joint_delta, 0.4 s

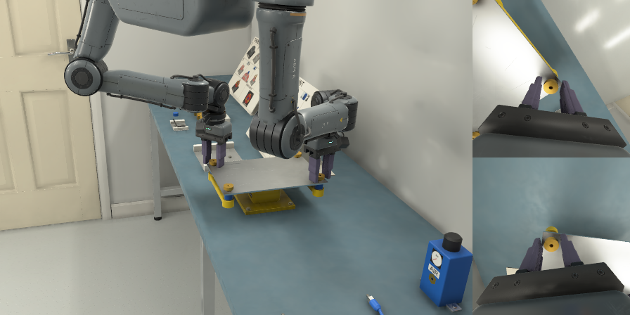R joints -5 1 -6 95 -57 -90 -16, 361 -145 111, 0 0 -100, -98 18 0, 37. L joints -23 16 -42 113 50 -85 7, 208 127 111, 0 0 -100, -23 97 0, 37. Torso joints 708. Base. Camera -693 -855 708, 65 64 -40, 71 -70 2

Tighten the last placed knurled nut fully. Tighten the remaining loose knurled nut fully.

R522497517474371506109500 L520470479476687505795500 T501 B500500500
